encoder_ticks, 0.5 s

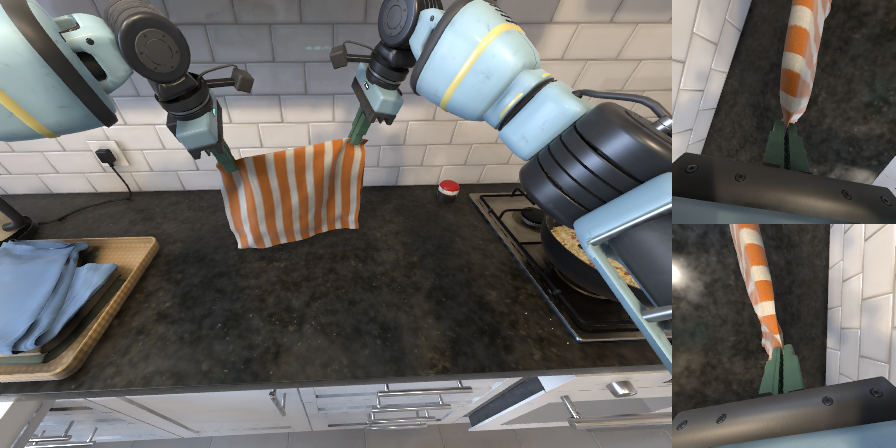R joints 115 6 -71 43 89 -89 -70, 654 -40 1199, 21 32 -92, 91 26 31, 2. L joints 127 39 -93 90 94 -84 -25, 571 204 1181, 33 -8 -94, -92 -25 -31, 3. Torso joints 481. Base. Head 0 42. Camera 143 0 1410, 74 0 -67, 0 -100 0
3361,2116,1244,2539,3059,1036,1252,2,3488,2495,985,3075,3113,1094,1768,3,481,0,0,2048,2049,2525

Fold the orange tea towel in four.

3340,2125,1254,2557,3058,1067,1199,0,3490,2516,950,3145,3053,1121,1865,0,482,0,0,2048,2048,2525
